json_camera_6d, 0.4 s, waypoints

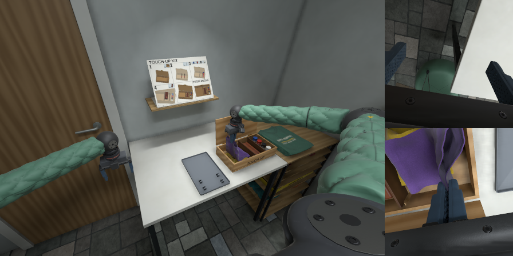R 259 83 1007, -1 84 54, -90 23 -37, 3. L -369 232 785, 0 84 54, 91 -22 35, 110. Base. Head -35 32. Camera 782, 0 -84 -54
{"right": {"position": [0.259, 0.083, 1.007], "rotation": [0.436, 0.489, -0.756, -0.900, 0.229, -0.371], "gripper": 0.003}, "left": {"position": [-0.369, 0.232, 0.785], "rotation": [-0.418, -0.492, 0.764, 0.909, -0.224, 0.352], "gripper": 0.110}, "base": [0.000, 0.000, 0.000], "head": [-0.611, 0.560]}

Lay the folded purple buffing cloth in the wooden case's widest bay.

{"right": {"position": [0.317, 0.131, 1.071], "rotation": [0.439, 0.484, -0.757, -0.887, 0.099, -0.451], "gripper": 0.000}, "left": {"position": [-0.369, 0.232, 0.785], "rotation": [-0.418, -0.492, 0.763, 0.908, -0.225, 0.353], "gripper": 0.110}, "base": [0.000, 0.000, 0.000], "head": [-0.609, 0.560]}
